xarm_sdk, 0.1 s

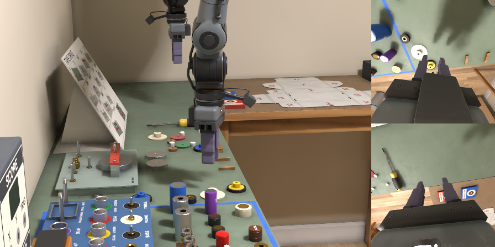R 143 -229 183, 0 0 -100, 1 -100 0, 46. L 116 490 79, 0 0 -100, -33 -94 0, 30. Base. Camera 267 1793 526, -7 -96 -27, -100 8 -2
right.set_servo_cartesian([143.3, -229.1, 182.5, 179.9, 0.2, 0.7])
right.set_gripper_position(414)
left.set_servo_cartesian([116.4, 490.0, 79.0, -179.9, 0.0, -19.5])
left.set_gripper_position(270)
base.move(0.0, 0.0, 0.0)

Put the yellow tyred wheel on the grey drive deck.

right.set_servo_cartesian([143.4, -229.2, 182.6, 179.9, 0.2, 0.7])
left.set_servo_cartesian([76.3, 503.3, 74.0, -179.9, -0.1, -19.5])
